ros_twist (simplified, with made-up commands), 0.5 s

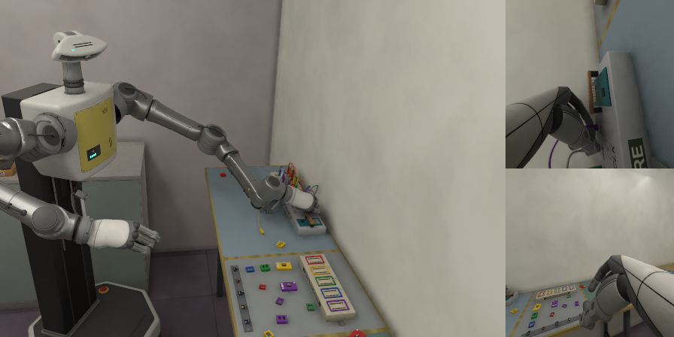R 537 -420 281, 43 60 -67, 90 -22 38, 8, tips 17 33 122, 19 68 124, 7 46 80, -11 44 71. L 882 282 49, 32 73 -60, -94 31 -12, 0, tips 18 -39 121, 20 -60 123, 7 -49 68, -11 -47 60. Base. Camera 967 -1196 901, -21 88 -42, 97 25 5

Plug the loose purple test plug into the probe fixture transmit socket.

right_twist: {linear: {x: -0.001, y: 0.000, z: 0.000}, angular: {x: 0.00, y: 0.00, z: 0.00}}
right_gripper: {position: 0.008}
right_thumb: {thumb_x: 0.000, thumb_y: 0.000, thumb_z: 0.000}
right_index: {index_x: 0.000, index_y: 0.000, index_z: 0.000}
right_middle: {middle_x: 0.000, middle_y: 0.000, middle_z: 0.000}
right_ring: {ring_x: 0.000, ring_y: 0.000, ring_z: 0.000}
left_twist: {linear: {x: 0.000, y: 0.002, z: -0.018}, angular: {x: 0.00, y: 0.00, z: 0.00}}
left_gripper: {position: 0.000}
left_thumb: {thumb_x: 0.000, thumb_y: 0.000, thumb_z: 0.000}
left_index: {index_x: 0.000, index_y: 0.000, index_z: 0.000}
left_middle: {middle_x: 0.000, middle_y: 0.000, middle_z: 0.000}
left_ring: {ring_x: 0.000, ring_y: 0.000, ring_z: 0.000}
cmd_vel: {linear: {x: 0.000, y: 0.000}, angular: {z: 0.000}}
